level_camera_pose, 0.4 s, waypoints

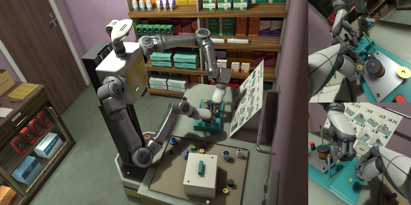R 125 1106 1057, 15 96 26, 98 -12 -15, 5, tips 17 40 134, 26 61 136, 7 62 135, -11 43 71. L 189 1120 1151, 0 100 0, 48 1 87, 13, tips 16 -37 133, 26 -64 134, 5 -68 135, -10 -44 65. Base. Camera 1168, -12 65 75, 98 18 0
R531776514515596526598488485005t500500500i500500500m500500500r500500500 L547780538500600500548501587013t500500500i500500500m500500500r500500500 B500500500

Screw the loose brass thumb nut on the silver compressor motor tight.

R531781515512596527598491485013t500500501m500513507r500500499 L548780537499600499588501548000t503464482i496515493m500521490r500499496
